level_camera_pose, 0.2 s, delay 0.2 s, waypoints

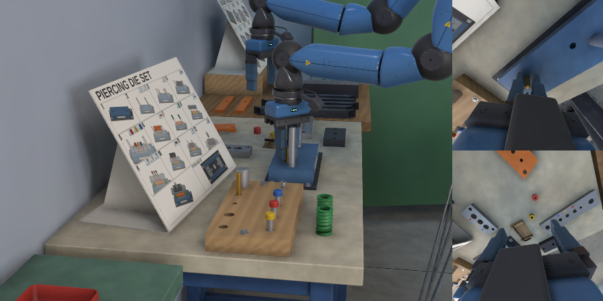R 97 356 1866, 0 100 0, 58 0 82, 94. L 138 456 1525, 0 100 1, 87 -1 50, 22. Base. Camera 513, 0 28 96, 100 1 0
R524589717500600500558500582094 L534614631500600501587499550022 B500500500

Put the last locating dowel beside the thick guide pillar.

L534611631500600500586500551021
